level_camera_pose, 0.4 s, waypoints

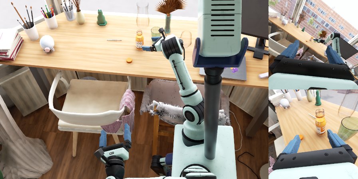R 48 1213 1240, -71 47 53, 61 2 79, 94. L -111 952 489, -3 7 100, 92 -38 6, 94. Camera 1341, -3 81 59, 100 4 0
R512803560429547553561502579094 L472738372497507600592462506094

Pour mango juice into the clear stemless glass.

R511810569436534569573500568094
